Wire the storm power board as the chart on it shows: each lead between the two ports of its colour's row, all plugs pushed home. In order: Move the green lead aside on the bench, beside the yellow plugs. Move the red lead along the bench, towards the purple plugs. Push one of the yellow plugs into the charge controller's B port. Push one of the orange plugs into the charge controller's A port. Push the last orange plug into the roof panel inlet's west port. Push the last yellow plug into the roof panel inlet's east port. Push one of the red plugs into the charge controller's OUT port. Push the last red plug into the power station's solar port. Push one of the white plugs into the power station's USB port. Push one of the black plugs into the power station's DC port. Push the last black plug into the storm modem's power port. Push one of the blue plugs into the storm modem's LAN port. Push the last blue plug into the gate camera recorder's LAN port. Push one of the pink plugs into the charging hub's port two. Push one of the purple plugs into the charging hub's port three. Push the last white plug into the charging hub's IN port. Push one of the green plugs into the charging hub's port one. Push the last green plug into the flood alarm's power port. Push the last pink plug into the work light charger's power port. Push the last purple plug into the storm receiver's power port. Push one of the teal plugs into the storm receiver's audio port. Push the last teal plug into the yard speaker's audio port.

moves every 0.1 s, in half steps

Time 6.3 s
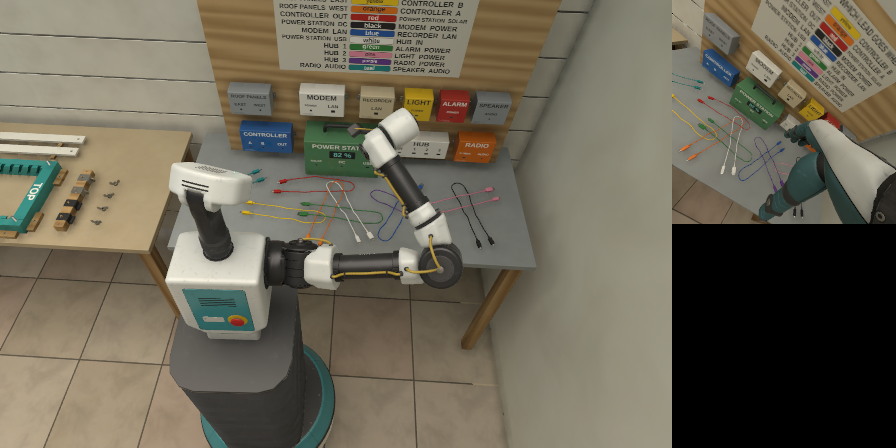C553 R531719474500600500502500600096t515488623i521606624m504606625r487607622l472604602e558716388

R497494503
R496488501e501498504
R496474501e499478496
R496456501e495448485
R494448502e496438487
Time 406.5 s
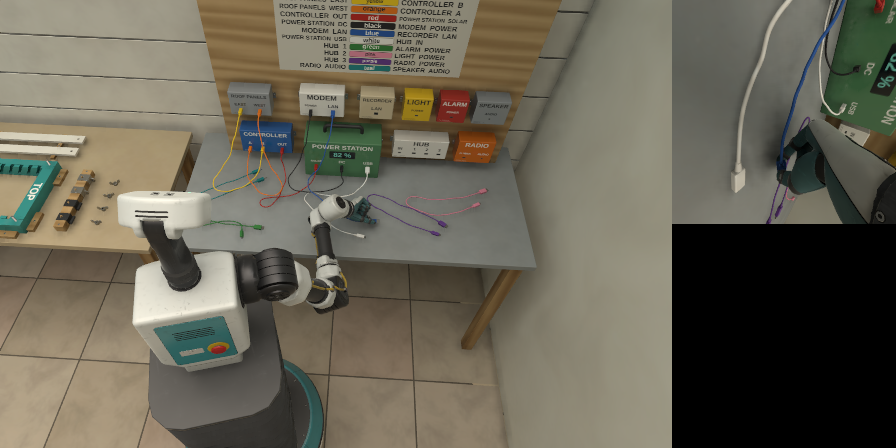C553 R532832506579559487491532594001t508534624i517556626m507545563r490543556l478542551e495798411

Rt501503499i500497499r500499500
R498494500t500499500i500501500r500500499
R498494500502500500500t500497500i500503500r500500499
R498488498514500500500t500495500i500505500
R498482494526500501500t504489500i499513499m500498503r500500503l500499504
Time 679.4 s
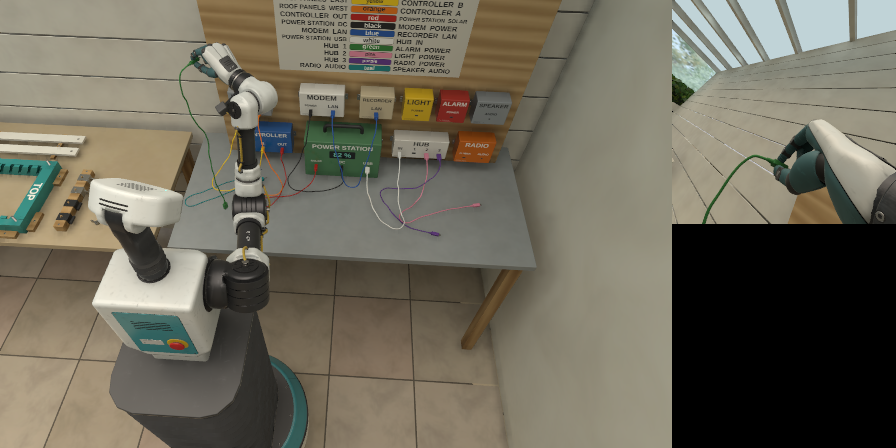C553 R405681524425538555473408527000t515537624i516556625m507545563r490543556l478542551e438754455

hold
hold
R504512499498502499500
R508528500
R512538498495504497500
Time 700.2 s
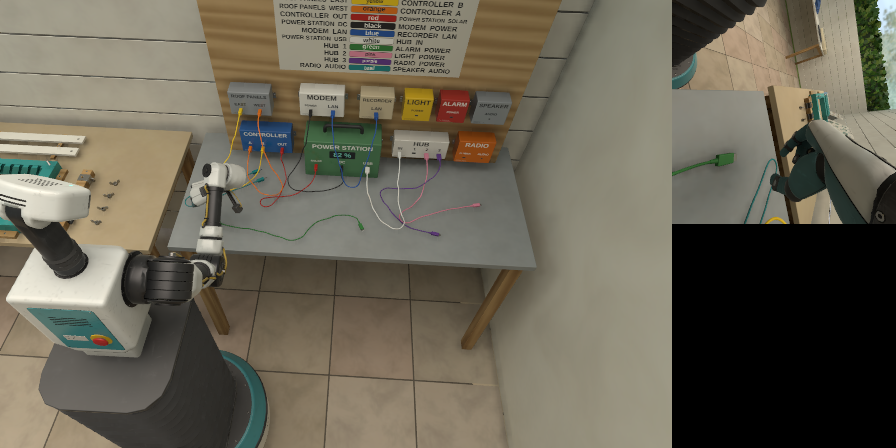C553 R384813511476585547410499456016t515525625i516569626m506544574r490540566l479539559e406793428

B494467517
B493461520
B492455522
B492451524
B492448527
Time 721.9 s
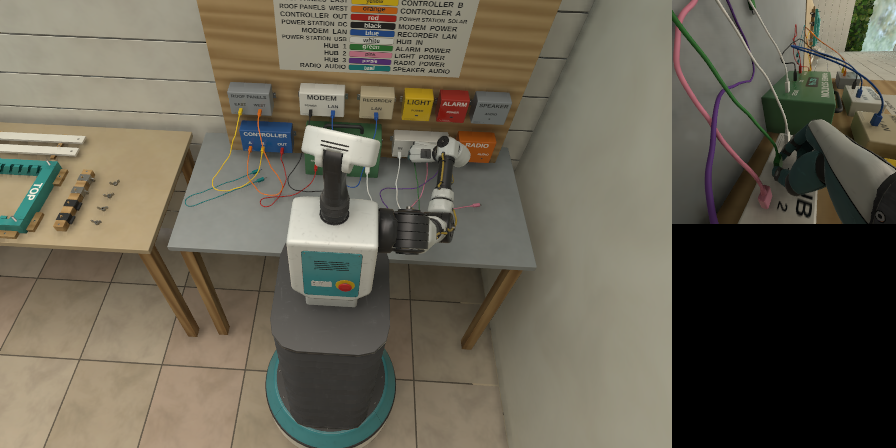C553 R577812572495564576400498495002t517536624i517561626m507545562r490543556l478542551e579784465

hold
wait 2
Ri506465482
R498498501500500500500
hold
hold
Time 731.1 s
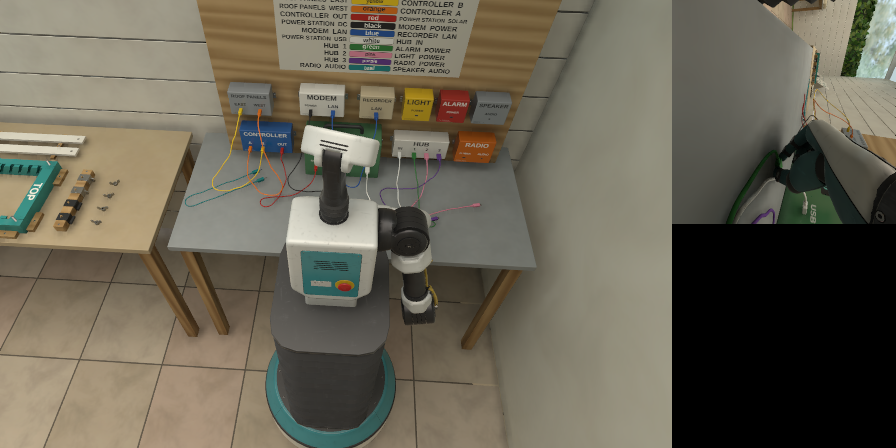C553 R536834515486562577401497484001t514535625i515561627m506543574r490540566l478539560e561806406

Rt502509497i502486496m500500499r500500499l500500499
Rt503516495i504479493m500500497r500500497l501500497
Rt503521492i505475490
Rt503520493m500500497r500500497l501501497
Rm500500497r500500497l501501497
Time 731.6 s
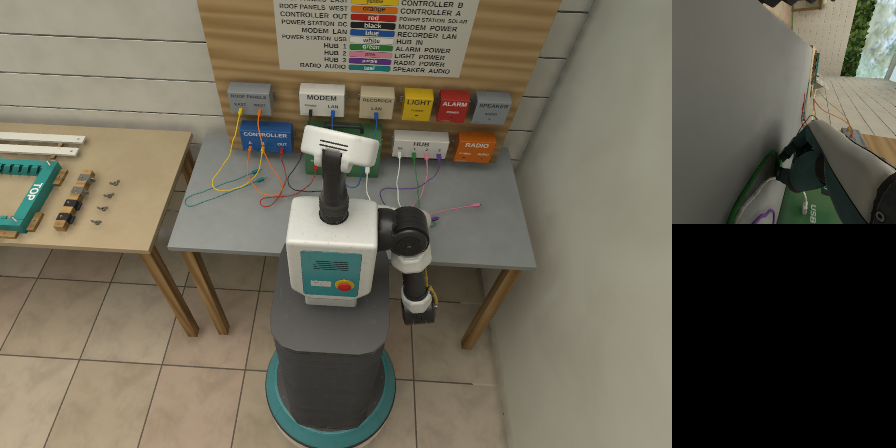C553 R536834515486562577401497484000t514537625i515559627m506543571r490540563l479539557e562806406

R502504501m500500497
Rm500500497r500500497l500500498
Rm500500497l500500498
Rm500500497r500501497l500500498
hold
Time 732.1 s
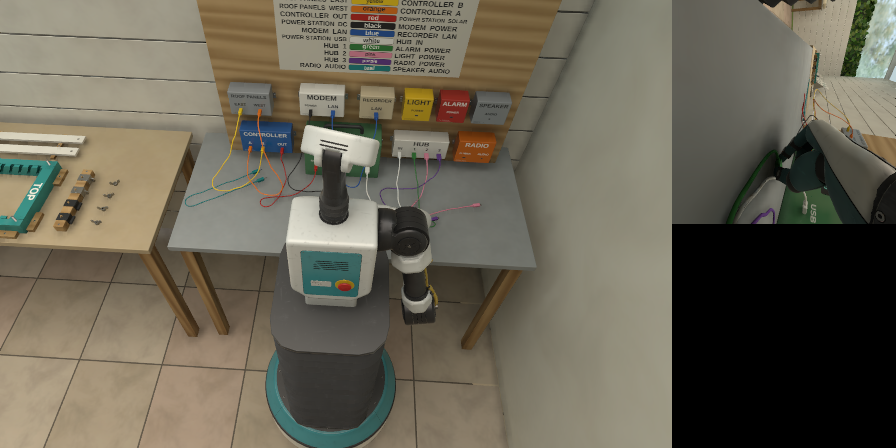C553 R537834515486563577401497484000t514537625i515559627m506544566r490541559l479540553e562806406

R500496500m500500497r500501498l500501498
R501486502
R500476506
R497470511t502515495i503482494m500501499r500501499l500501499
R495468516t501511497i502486496
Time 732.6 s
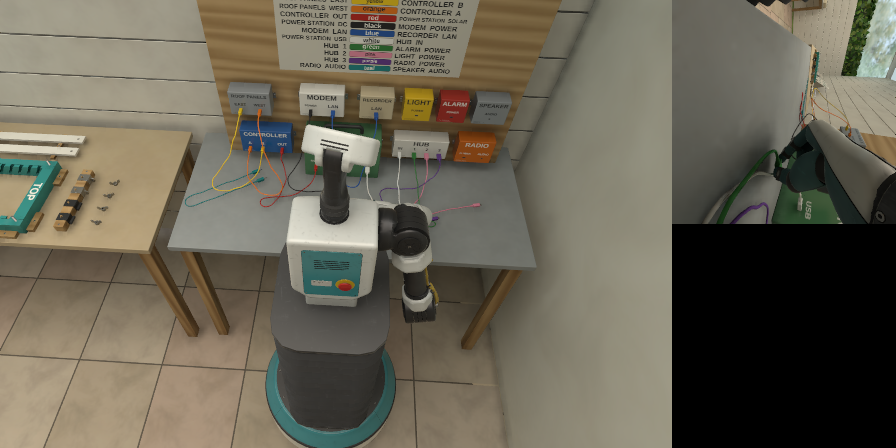C553 R537830516486563576401497484000t514536625i515558627m506544563r490542557l478541551e562806407

R493466519r499501499l500501500
R495474516t502511497
hold
hold
hold
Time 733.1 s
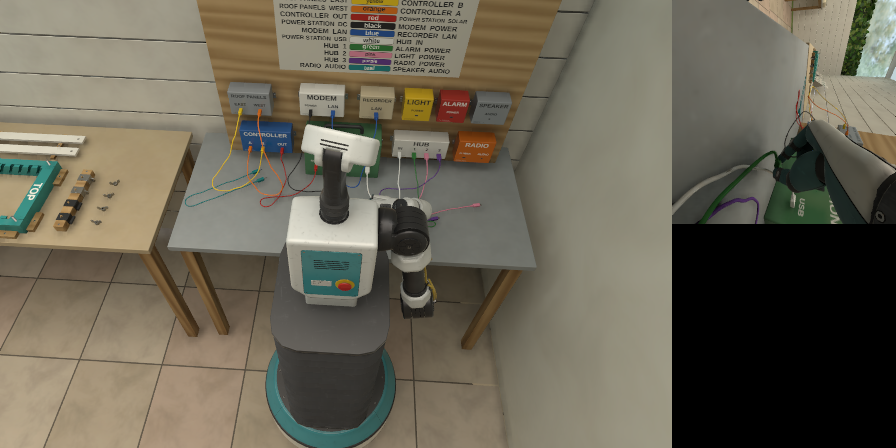C553 R536826519486563576401497484001t514535625i516558627m506545563r490542556l478542551e561806411

R498468501
R500438500
R506406498499500498500
R515398493497498497500
R530412489494496495500
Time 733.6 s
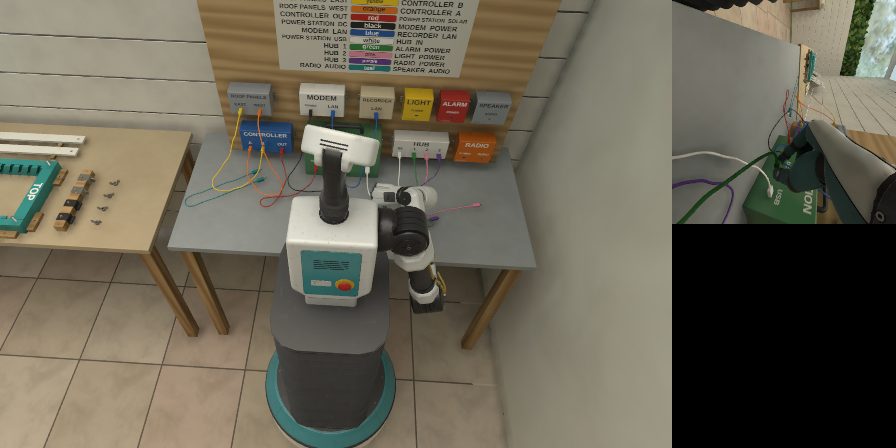C553 R539808518487564576401499484001t514535625i516558627m506545563r490542556l478542551e569805414

R548436485489496493500t501514496i502485495
R564454489487498491500t502516495i503483494r500501500
R571460499485500492500t501514496i502485495
R582458523486504494500i502486496
R589452546491508497500t501513496i502487496
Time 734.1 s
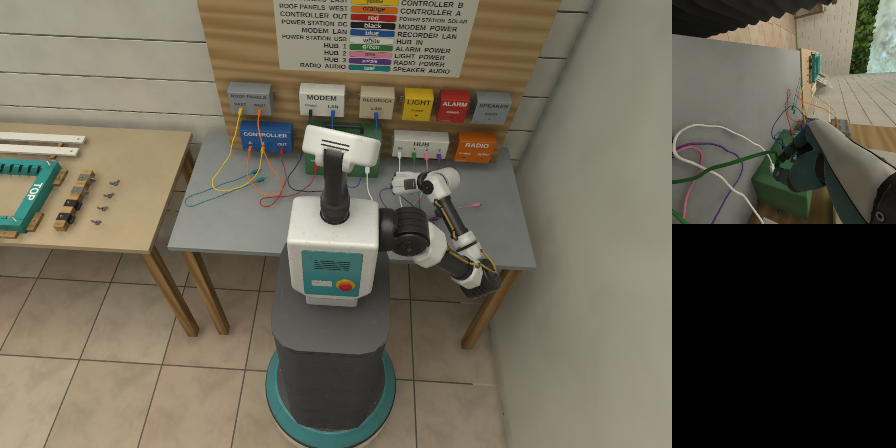C553 R557797518491573568401503484001t514535625i516558627m506545563r490543556l478542551e603784418

R593444564496512501500
R589440571500514506500t502512496
R587436574502514508500
R586436570505514509500
R590432567507514508500
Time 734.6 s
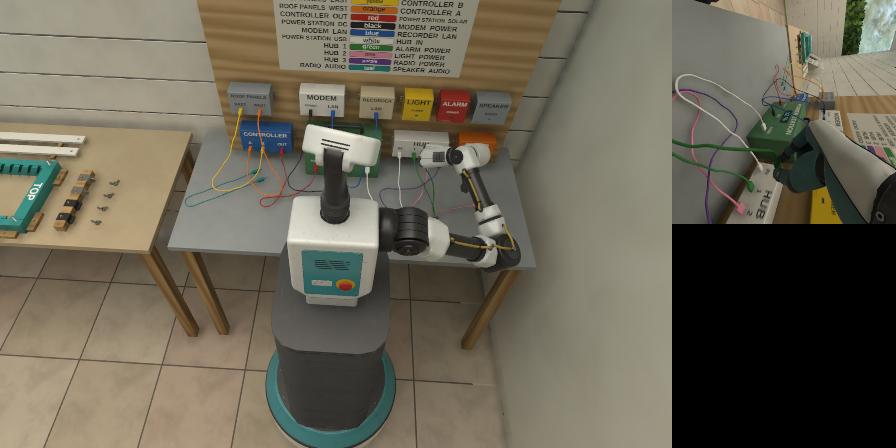C553 R580782536495572569400497496001t514535625i516558627m506545563r490543556l478542551e614768429

R588432563507514508500t501514496
R590430562507512510500t501513497
R586436561509512510500t501513496
R573448566509512508500
R551464570506508505500t502514496
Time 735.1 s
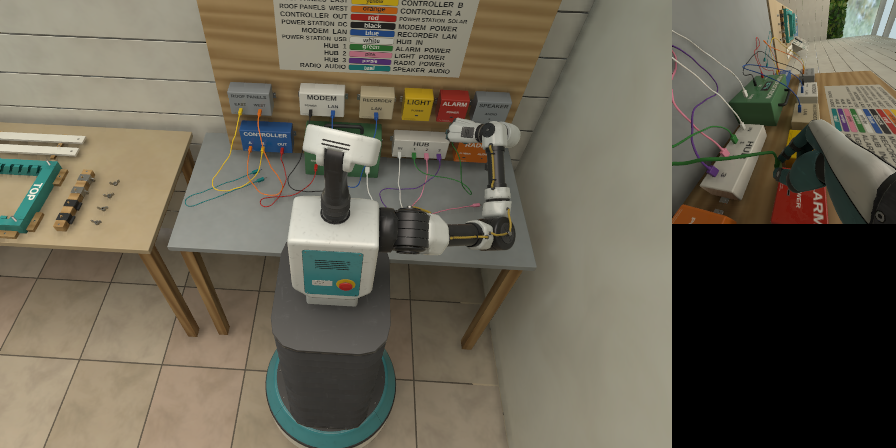C553 R600768550496568573401489505001t514535625i516558627m506545563r490543556l478542551e612764444

R523480568t502515495i503484494
R501490558t502517495i503483494
R494496533t502519494i503481493
R495496512t502517494i502483494r500500499
Rt502513496i502488496
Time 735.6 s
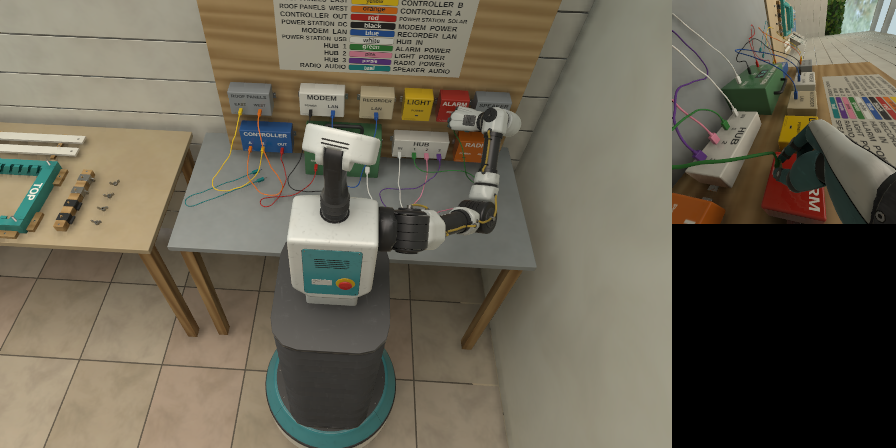C553 R603766562496567574401488506001t514535625i516557627m506545563r490543556l478542551e603764459

hold
Ri502487496
Rr500500501
hold
hold
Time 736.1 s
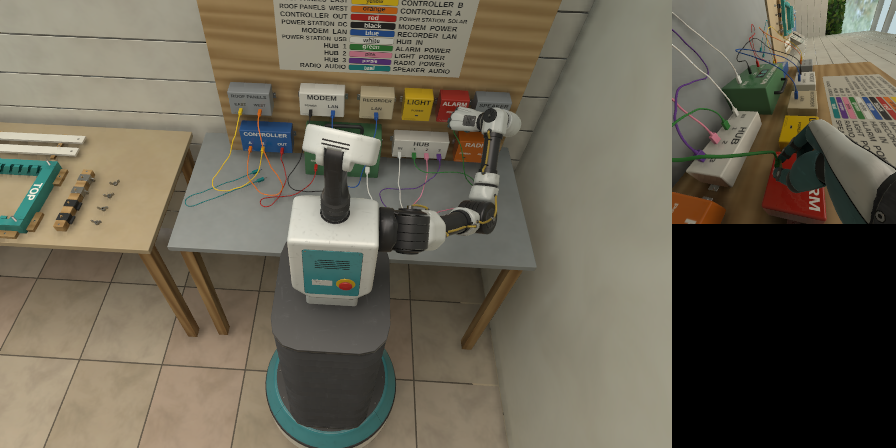C553 R603766562496567574401488506001t514535625i516558627m506545563r490543557l478542551e603765459

hold
hold
hold
R496494495
hold
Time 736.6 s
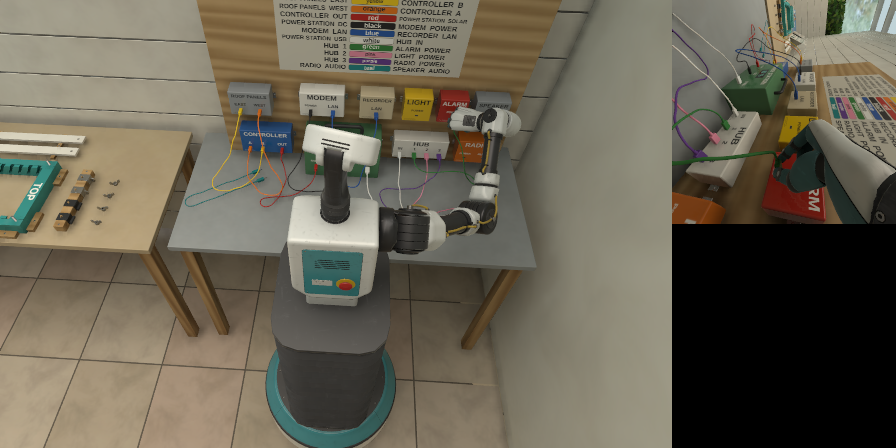C553 R603766562496567574401488506001t514535625i516558627m506545563r490543557l478542551e603765459

hold
hold
hold
hold
hold
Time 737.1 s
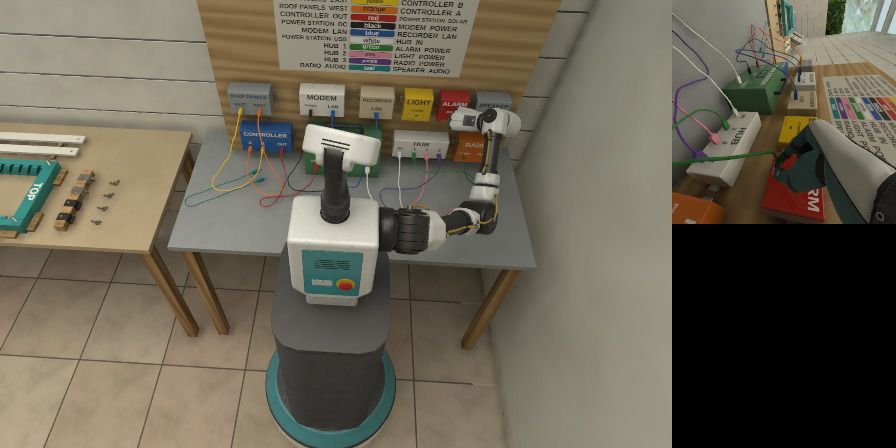C553 R603766562496567574401488506001t514535625i516558627m506545563r490543557l478542551e604765459

hold
R498496499
R495498506502500487500
R494498514505498475500
R493496517504498480500i502486495
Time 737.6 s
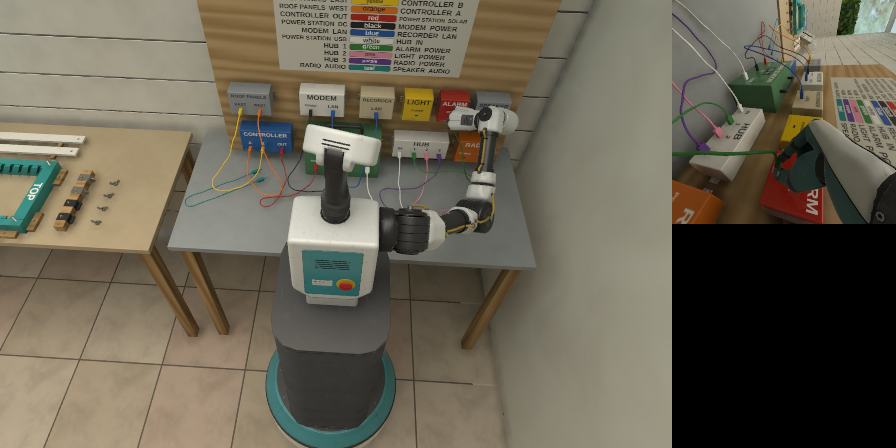C553 R603766563501566575400496505001t514535625i516558627m506545563r490543557l478542551e602765461

R493496512501500491500i502487496
R497498505
R499498502
hold
R498494499
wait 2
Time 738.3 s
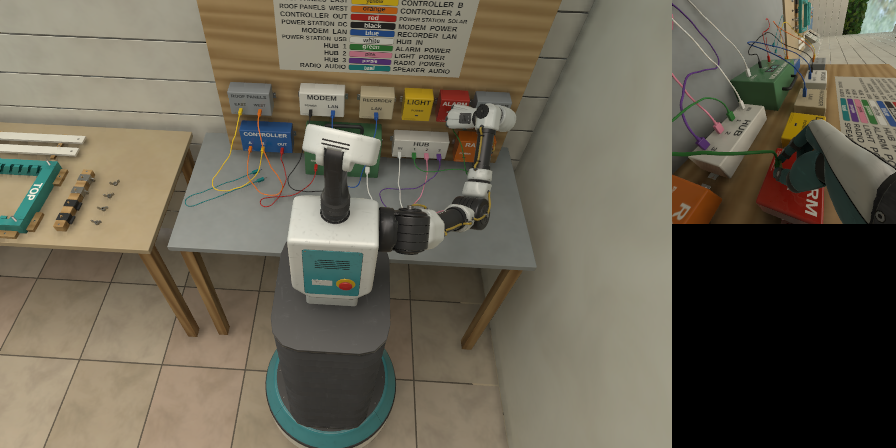C553 R603766566503566575400499505001t514535625i516558627m506545563r490543557l478542551e599765464

hold
R501496496500498513500
R502496493501496523500
R505496494500498521500
R500496500
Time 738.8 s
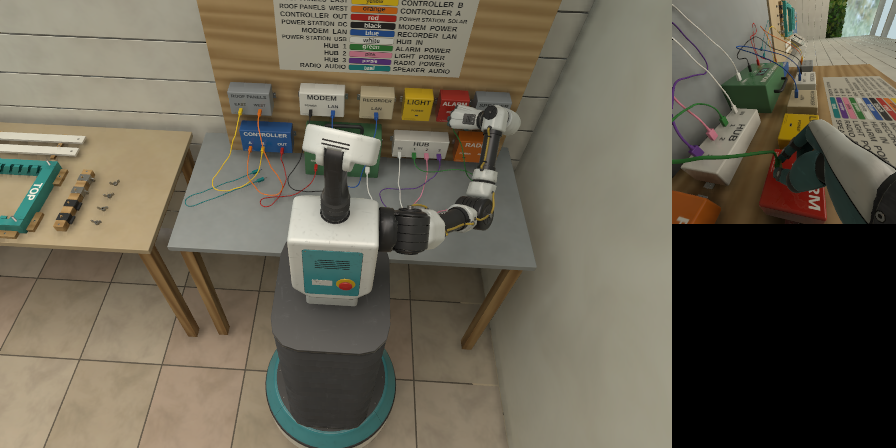C553 R603766565495566575401488504001t514535625i516558627m506545563r490543557l478542551e601764463

R497494503
R495496504
R497496503
R497496505
R500496506500498500500
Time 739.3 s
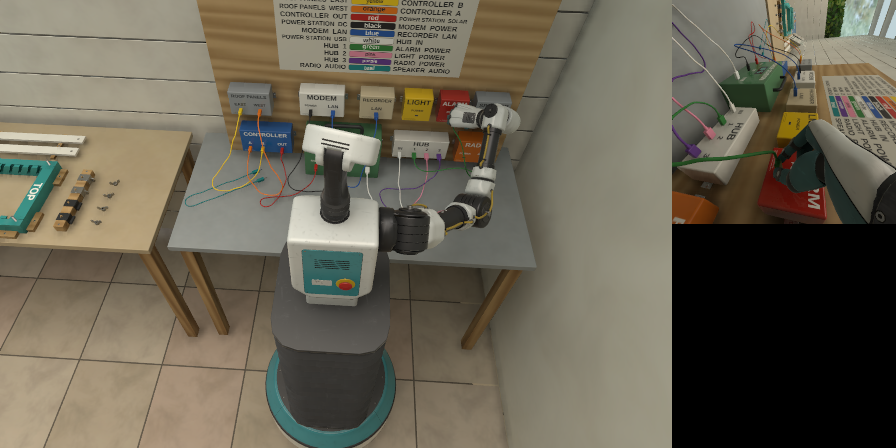C553 R603766567495566575401488504001t514535625i516558627m506545563r490543557l478542551e600763464

R499496509500496500500
R499496509500494500500t502513496i502486495
R499498509t502515496i503484495r500500499
R499498509t502517495i503483494
Rt501519494i503481494
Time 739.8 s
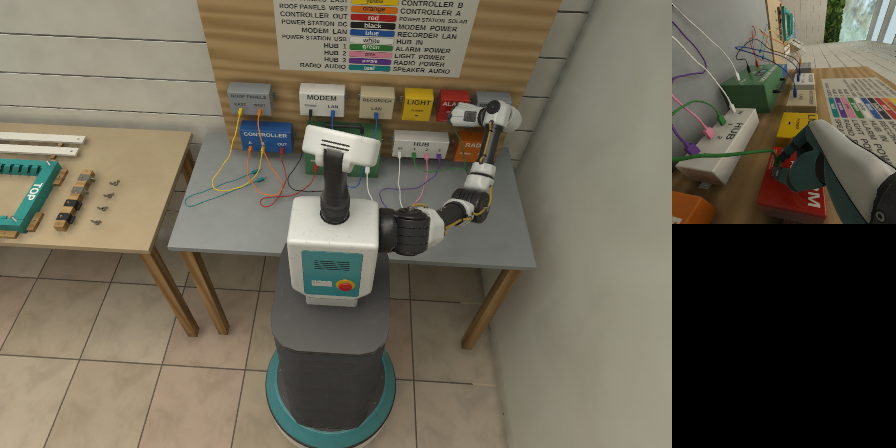C553 R603765568492566575401487500001t516536625i516558627m506545563r490543556l478542551e599761468

Rt501520493i503479492
Rt501521492i504477491
hold
hold
R499498509t500521492
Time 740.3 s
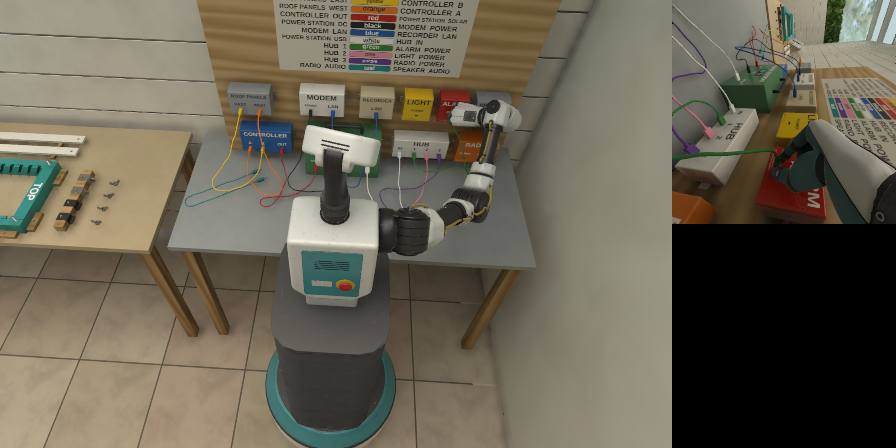C553 R603765568492566575401487500001t516536625i516557627m506545563r490543556l478542551e599761468

R499498511500500500500
hold
R499500511
hold
R497502511
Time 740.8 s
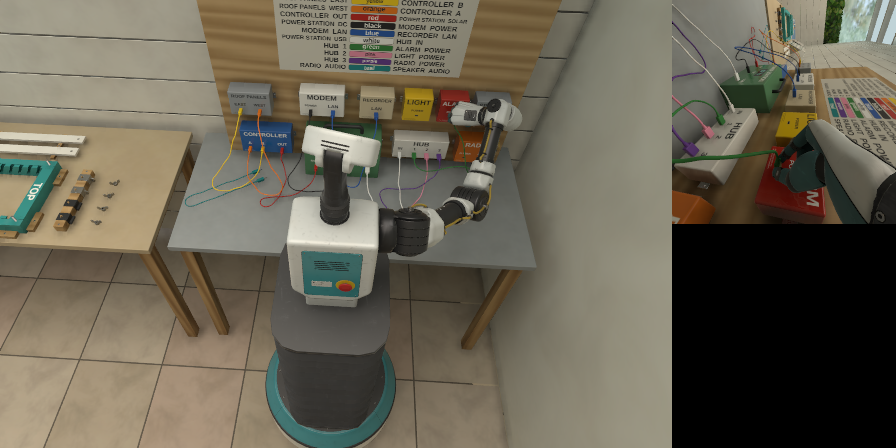C553 R604765568492566575401487500000t515536625i516557627m506545563r490543556l478542551e598760469

hold
hold
hold
hold
R497504509500500500500
R495506510500498500500t501530487i505470486
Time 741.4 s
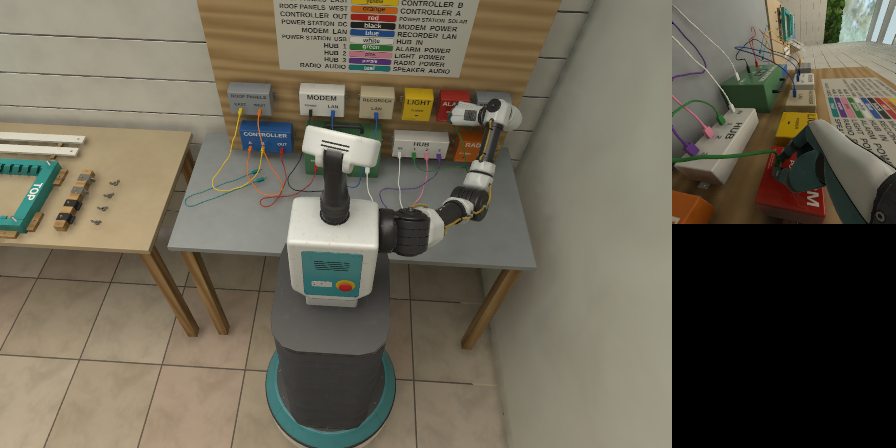C553 R604765568492566575401487500001t515536625i516557627m506545563r490543556l478542551e598760469

Rt502535483i507465481
R495506512t502536483i506464481
Ri506464481
R497504511
R499502511500498500500
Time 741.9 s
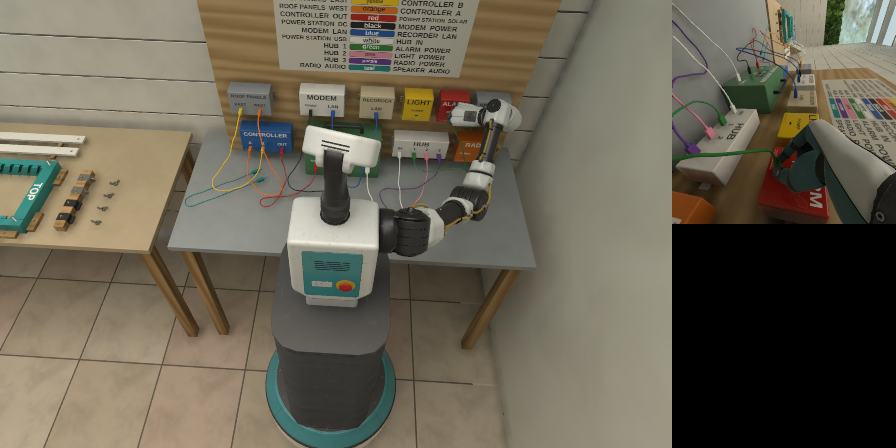C553 R603766568491566574401487499000t515536625i517557627m506545563r490543556l478542551e598760470

R499500511
R497496511
R495494512
R495494512
R493496512
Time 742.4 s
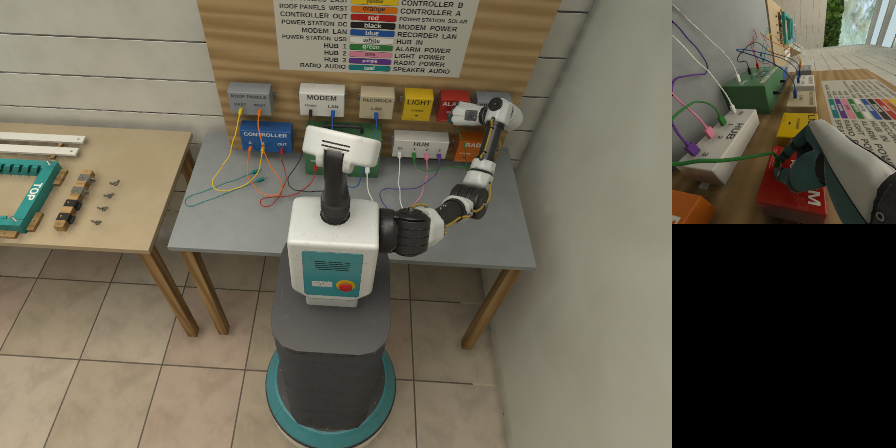C553 R604765569490566574401487498000t513536625i517557627m506545563r490543556l478542551e598759470

hold
R493500511t505535483
R493502511
R493504511
R493504513502498499500
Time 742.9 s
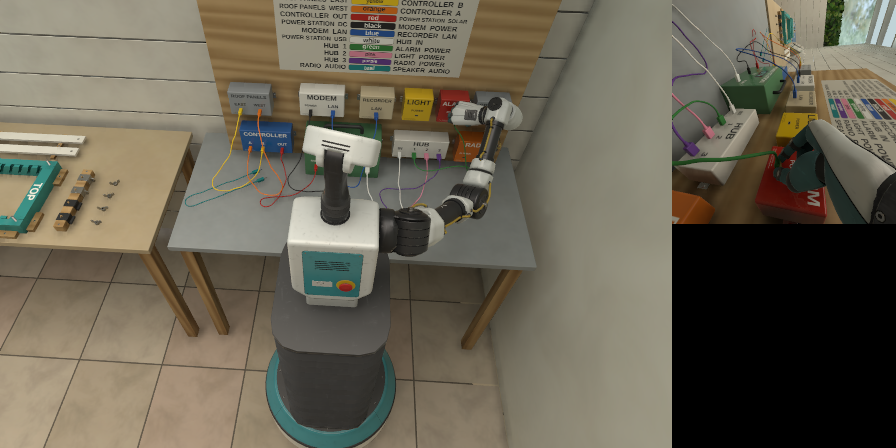C553 R604765569490566574401487498000t514536625i517557627m506545563r490543556l478542551e597759471

R497502509
R496500507
R496500507500500500500
hold
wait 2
R498498501500500500500
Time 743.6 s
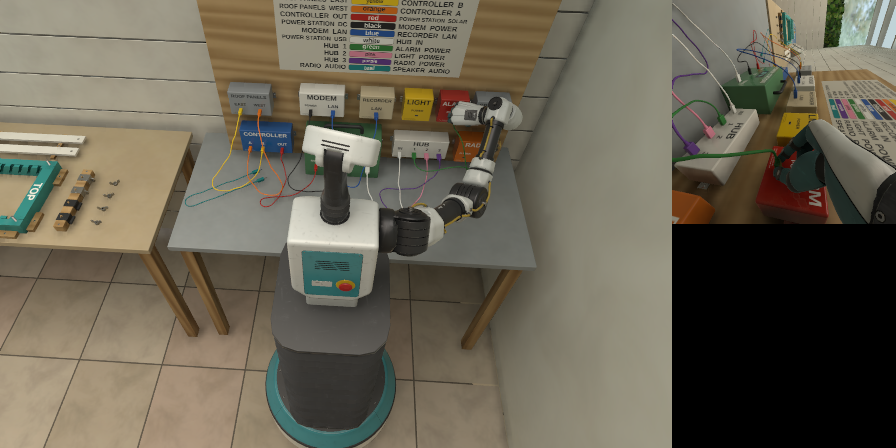C553 R604766569490566574401488497000t514537625i517557627m506545563r490543556l478542551e597759471

hold
hold
R497498503
R498496499
hold
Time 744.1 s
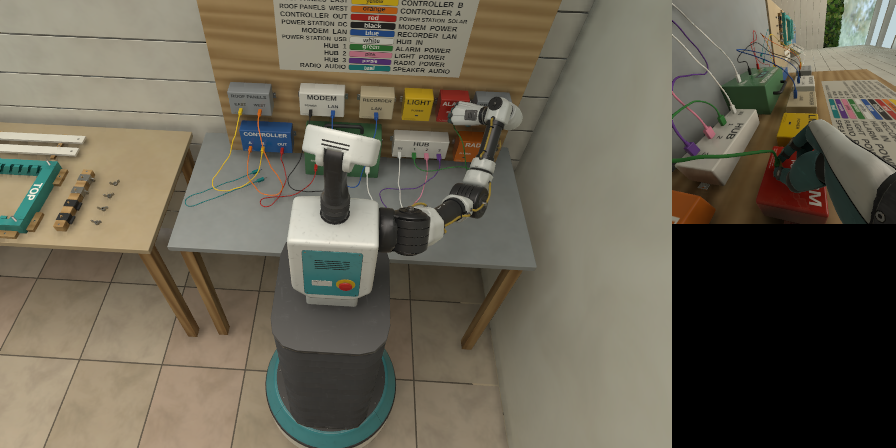C553 R604766569490566574401487497000t514537625i517557627m506545563r490543556l478542551e598759470

hold
Rt506535483
hold
R497496497
hold
hold
